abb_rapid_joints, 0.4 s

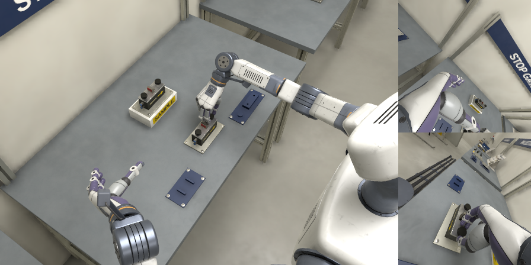R joints 44 33 -26 54 78 -88 -85, 604 -316 78, 0 0 -100, 12 99 0, 24, tips 15 27 124, 23 67 125, 6 66 125, -10 40 66, -22 40 59. L joints 35 41 -7 127 54 -78 114, 554 182 442, 40 -88 -25, -79 -47 39, 96, tips 15 12 123, 21 -106 124, 4 -106 125, -13 -107 122, -28 -104 102. Torso joints 835. Camera 168 422 1175, 32 -48 -82, -84 -55 0
T_ROB_R: MoveAbsJ [44.4,32.9,-25.8,54.4,77.6,-87.7,-84.8], vmax, fine, tool0;
T_ROB_R: g_MoveTo 23.9;
T_ROB_R: Set_thumb [14.7,27.3,124.5];
T_ROB_R: Set_index [23.4,66.8,125.0];
T_ROB_R: Set_middle [6.3,65.6,125.5];
T_ROB_R: Set_ring [-9.7,40.3,66.1];
T_ROB_R: Set_little [-21.6,39.6,59.1];
T_ROB_L: MoveAbsJ [34.9,41.2,-7.2,127.3,54.2,-78.3,113.6], vmax, fine, tool0;
T_ROB_L: g_MoveTo 96.0;
T_ROB_L: Set_thumb [15.0,12.0,123.1];
T_ROB_L: Set_index [21.1,-105.6,124.2];
T_ROB_L: Set_middle [4.0,-106.2,125.3];
T_ROB_L: Set_ring [-12.6,-106.9,121.5];
T_ROB_L: Set_little [-28.2,-104.4,102.2];
Set_torso [834.5];

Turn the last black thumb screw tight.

T_ROB_R: MoveAbsJ [31.5,36.9,-19.5,74.2,68.2,-71.5,-48.4], vmax, fine, tool0;
T_ROB_R: g_MoveTo 18.4;
T_ROB_R: Set_thumb [15.3,31.0,124.1];
T_ROB_R: Set_index [23.4,62.7,125.9];
T_ROB_R: Set_middle [6.3,60.7,125.1];
T_ROB_R: Set_ring [-9.7,40.4,65.6];
T_ROB_R: Set_little [-21.4,39.6,59.1];
T_ROB_L: MoveAbsJ [35.0,41.2,-7.1,127.4,54.2,-78.4,113.6], vmax, fine, tool0;
